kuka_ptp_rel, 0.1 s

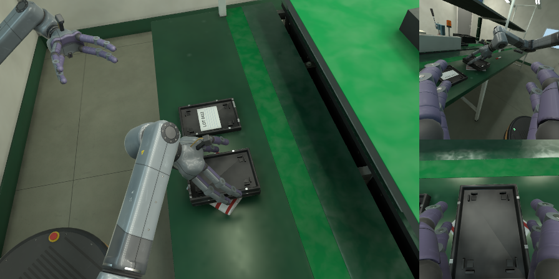R joints 4 62 -7 113 -158 83 -22, 625 -479 70, 49 -50 -72, -71 -71 1, 151, tips 22 -88 176, 22 88 176, -22 87 176, -22 -88 176. L joints 33 27 -17 89 119 -87 34, 634 32 230, -19 -98 -7, -97 17 18, 151, tips 22 88 176, 22 -88 176, -22 -88 176, -22 88 176. Torso joints 557. Camera 252 -768 866, 44 39 -81, 58 -81 -8

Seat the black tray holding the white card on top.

R: PTP_REL {A1 0.29, A2 0.18, A3 0.14, A4 0.49, A5 0.33, A6 0.66, A7 -0.03}
